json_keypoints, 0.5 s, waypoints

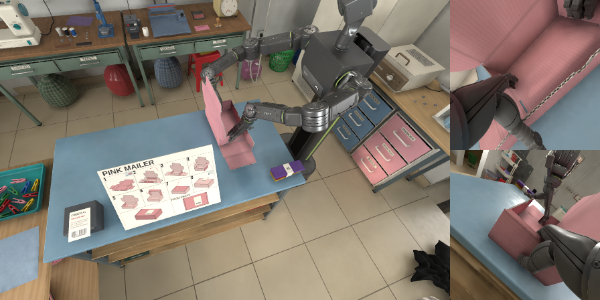R 586 -130 845, -7 13 -99, -12 98 14, 4, tips 14 35 102, 17 51 105, 3 51 104, -10 55 101, -24 50 92. L 524 90 849, -32 1 -95, -95 1 32, 81, tips 15 32 88, 17 -111 89, 3 -111 91, -11 -111 88, -26 -105 69. Base. Camera 870 713 1777, -21 -50 -84, -95 30 6
{"right": {"points": [594.6, -145.0, 963.4, 587.3, -141.4, 843.1, 584.4, -118.0, 846.3], "thumb": [13.5, 34.8, 101.8], "index": [17.2, 51.4, 104.8], "middle": [3.0, 51.0, 104.2], "ring": [-10.2, 54.8, 101.3], "little": [-23.7, 50.0, 92.1]}, "left": {"points": [562.3, 89.3, 962.7, 476.5, 90.7, 864.9, 571.9, 89.2, 833.0], "thumb": [14.7, 31.5, 88.3], "index": [17.3, -110.5, 89.2], "middle": [3.2, -110.5, 90.7], "ring": [-10.5, -111.4, 87.6], "little": [-26.0, -105.3, 69.4]}, "base": [0.0, 0.0, 0.000]}

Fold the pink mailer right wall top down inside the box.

{"right": {"points": [595.7, -144.3, 944.3, 587.5, -139.3, 824.2, 585.0, -119.7, 826.9], "thumb": [14.0, 39.2, 100.7], "index": [17.2, 43.6, 103.0], "middle": [4.0, 49.0, 103.2], "little": [-23.5, 49.0, 92.0]}, "left": {"points": [563.1, 90.3, 952.3, 476.9, 91.7, 854.8, 572.1, 89.9, 822.5], "thumb": [13.8, 25.6, 92.2], "index": [17.3, -110.6, 89.2], "middle": [2.2, -110.2, 91.3], "ring": [-5.7, -110.1, 88.5]}, "base": [-0.1, 0.0, 0.000]}
